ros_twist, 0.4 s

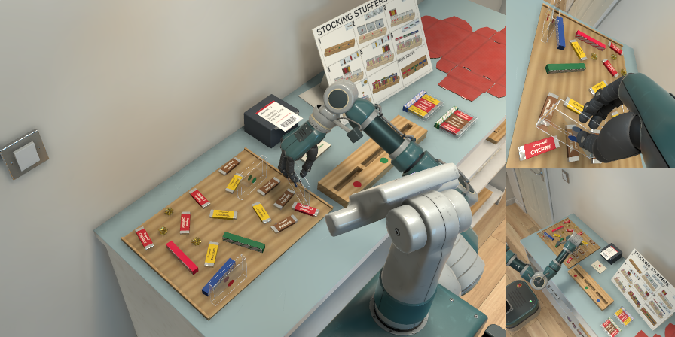R 492 -320 138, 0 0 -100, 39 92 0, 9, tips 15 35 124, 23 59 126, 6 59 125, -9 41 58, -21 41 52. Base. Camera -89 419 1149, 48 -49 -73, -72 -69 -2

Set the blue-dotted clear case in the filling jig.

twist: {linear: {x: -0.030, y: -0.269, z: 0.001}, angular: {x: -0.02, y: 0.00, z: -0.78}}
gripper: {position: 0.000}
thumb: {thumb_x: 0.000, thumb_y: 0.000, thumb_z: 0.000}
index: {index_x: 0.000, index_y: 0.000, index_z: 0.000}
middle: {middle_x: 0.000, middle_y: 0.000, middle_z: 0.000}
ring: {ring_x: -0.002, ring_y: 0.002, ring_z: -0.001}
little: {little_x: -0.001, little_y: 0.002, little_z: -0.004}
cmd_vel: {linear: {x: 0.000, y: 0.000}, angular: {z: 0.000}}
